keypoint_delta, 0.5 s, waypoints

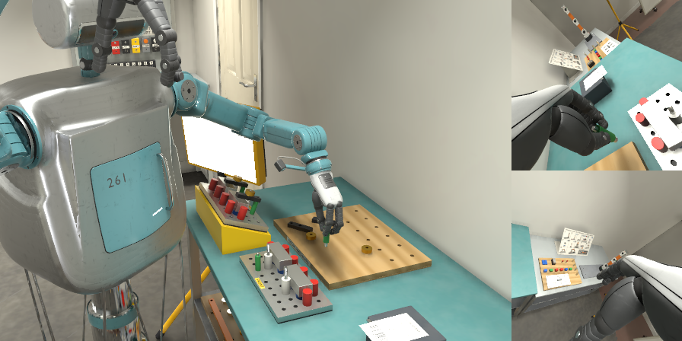R -142 106 597, 0 100 0, 84 0 -54, 96, tips 15 -12 123, 21 106 124, 4 106 125. L 163 600 1122, 1 100 1, -46 0 89, 5, tips 16 -36 124, 24 -55 125, 5 -57 125. Base. Camera 767, -1 37 93, 100 2 0

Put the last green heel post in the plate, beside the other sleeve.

R500500500 L393506450501501496493501503t502483493i498508497m500510495 B500500500
